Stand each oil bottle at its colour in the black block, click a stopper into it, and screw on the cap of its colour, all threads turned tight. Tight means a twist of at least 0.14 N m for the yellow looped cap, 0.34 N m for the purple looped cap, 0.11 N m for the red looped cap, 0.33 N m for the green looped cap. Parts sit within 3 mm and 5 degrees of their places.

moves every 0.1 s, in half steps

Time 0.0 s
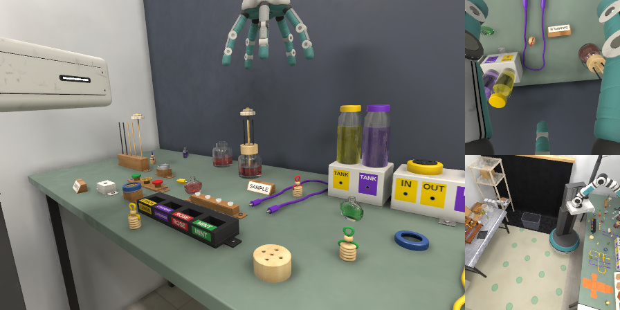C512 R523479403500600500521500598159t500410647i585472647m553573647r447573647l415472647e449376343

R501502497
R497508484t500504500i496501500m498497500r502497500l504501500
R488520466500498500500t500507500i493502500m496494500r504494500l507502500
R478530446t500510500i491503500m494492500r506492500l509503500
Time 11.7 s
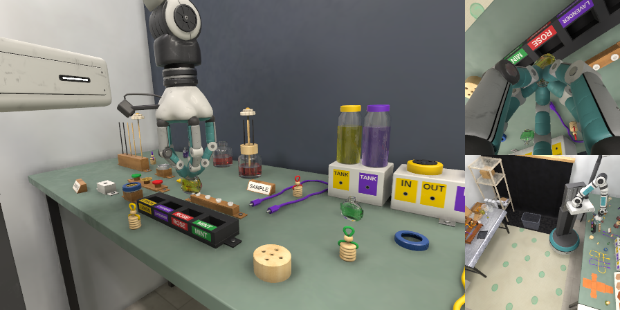C512 R480531371501600499569500573010t500487646i512496645m508511646r493511646l488496646e448375342

R495502504501502502500
R505502496t500506497i493502497m493492494r505492495l507504496
Rt500505498i495501498m494493495r504494496l505503497
hold
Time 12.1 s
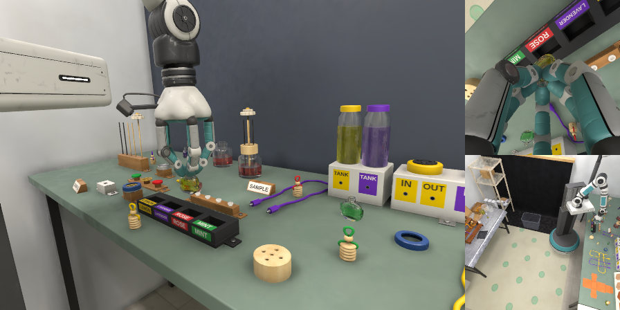C512 R480531371501600499569500572011t500487646i512496646m508511646r492510646l487496646e447375343

hold
Ri494502497
hold
R503500496
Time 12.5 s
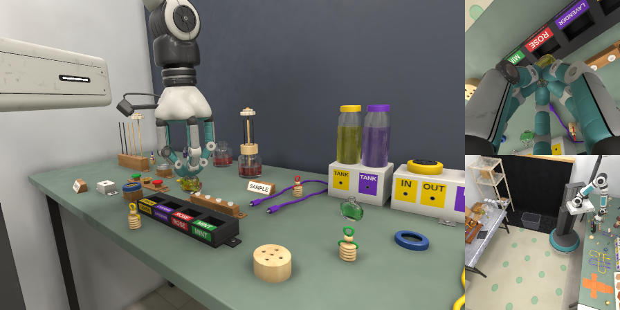C512 R480531372500600499569500572011t500487646i512496646m508511646r492511646l487496646e447375343

hold
hold
hold
R503484496
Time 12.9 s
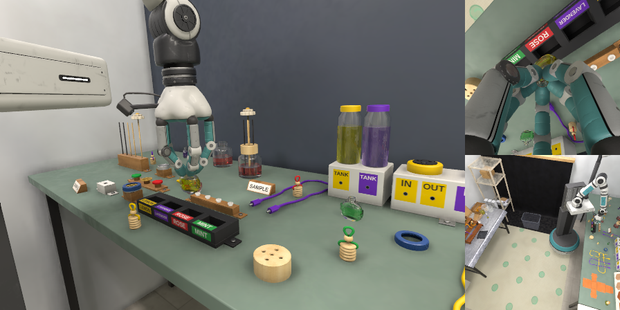C512 R480530371500600499569500572011t500487646i512496646m508511646r492511646l487496646e447375343

R503466496503500501500
R503460496
R503466496
R501482497
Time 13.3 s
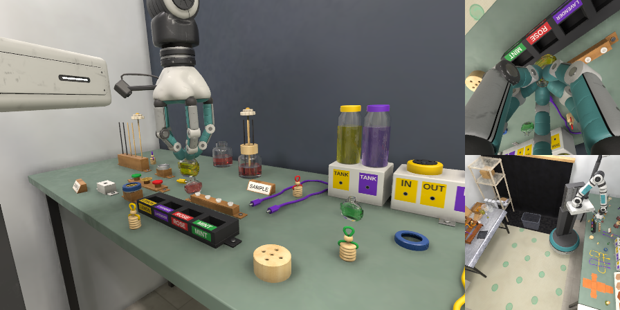C512 R480522372500600500569499572011t500487646i512496646m508511646r492511646l487496646e441371337

R501496497
hold
hold
B500500501
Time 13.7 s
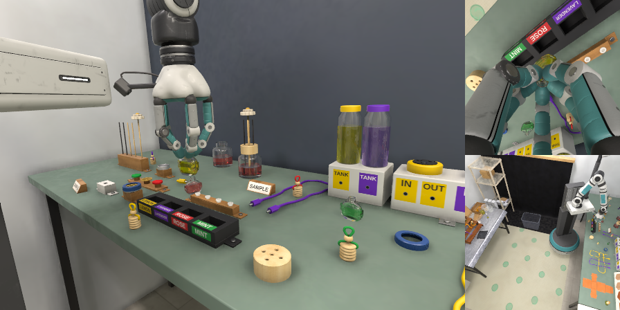C512 R480522372500600500569500572011t500487646i512496646m508511646r492511646l487496646e440371337

B499499508
B497498520
B495496535
R496500497 B493493549
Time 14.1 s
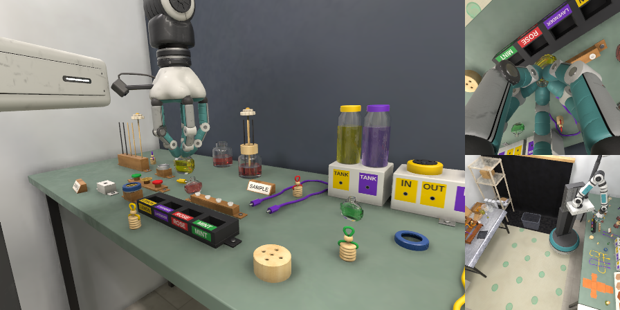C512 R476522377500600500563500577011t500487646i512496646m508511646r492511646l487496646e438371339

B491491560
B490491567
B490492570
Rt500507496i493501496r506493495l507503496 B490492572
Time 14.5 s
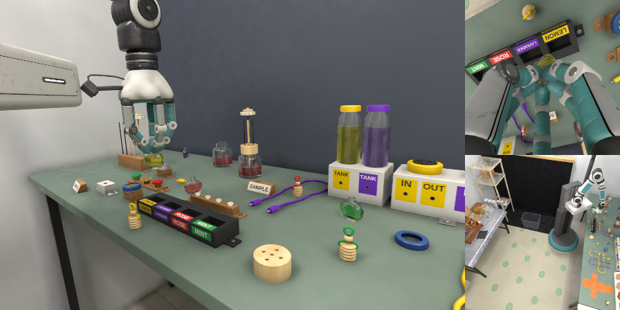C512 R459521385499600501548499588011t500487646i512496646m508511646r492511646l487496646e429371343

Rt500508495i492502495m493491493r506492494 B489491571
Ri491502495m492491493r507492494l508504495 B490491567
Rt500506496i494501496m494492494r506493495l506503496 B492492558
Rt500506497i495501497m495494495r505494496l505503497 B495495548
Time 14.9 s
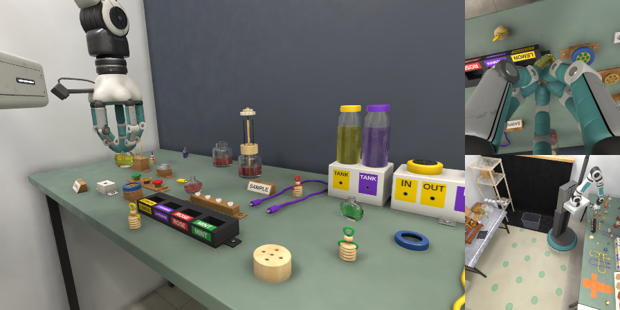C512 R439522394500600500529500596010t500487646i512496645m508511646r493510646l487496646e419372347

B497497536
Rt500506497 B499498522
Rm494493496
hold
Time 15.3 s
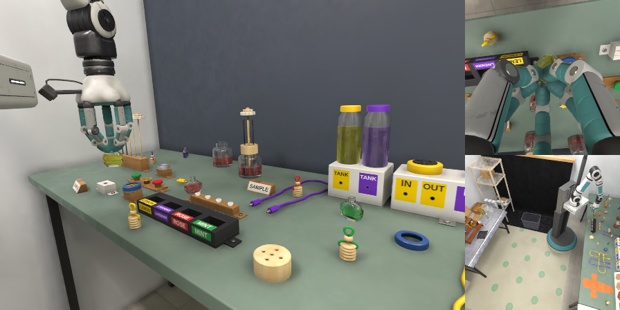C512 R434522396500600500523500597011t500487646i512496645m508511646r493511646l487496646e416372348

hold
hold
hold
hold
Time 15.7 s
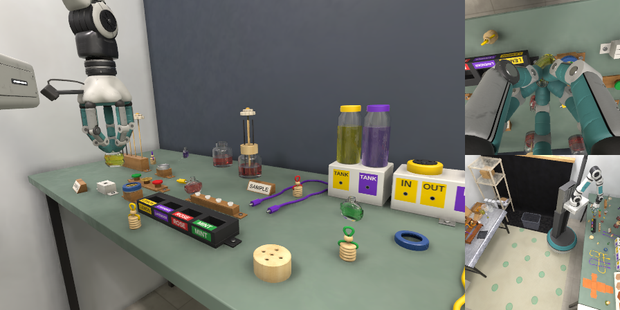C512 R434522396500600500523500597011t500487646i512496645m508511646r493511646l487496646e416372348

hold
hold
hold
R518508496500516500500
